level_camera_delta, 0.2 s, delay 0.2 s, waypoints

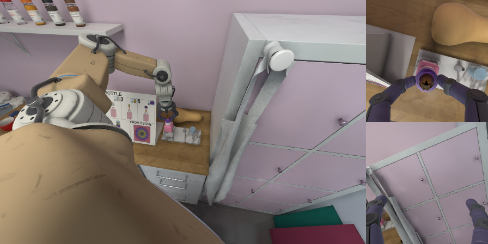R 465 222 -124, 17 7 98, 90 40 -18, 126, tips 0 -74 146, 0 74 147. L -86 524 521, -3 97 22, 99 0 13, 30, tips 0 23 145, 0 -24 145. Base. Head 49 47. Camera 672, 0 73 69, 100 0 0

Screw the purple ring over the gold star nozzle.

R500500500500500500500 L500501501500512499508t500504500i500497500 B500500500 E500500
